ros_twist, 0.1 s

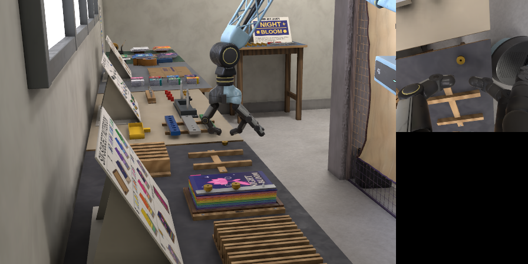R 657 -165 50, 0 1 -100, -100 1 0, 27, tips 0 -26 157, 30 123 158, 0 24 160, -30 124 157. Camera 561 1594 526, 11 -96 -26, -99 -10 -2

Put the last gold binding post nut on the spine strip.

twist: {linear: {x: 0.012, y: -0.066, z: -0.038}, angular: {x: 0.00, y: 0.00, z: 0.00}}
gripper: {position: 0.028}
thumb: {thumb_x: 0.000, thumb_y: 0.000, thumb_z: 0.000}
index: {index_x: 0.000, index_y: 0.000, index_z: 0.000}
middle: {middle_x: 0.000, middle_y: 0.000, middle_z: 0.000}
ring: {ring_x: 0.000, ring_y: 0.000, ring_z: 0.000}
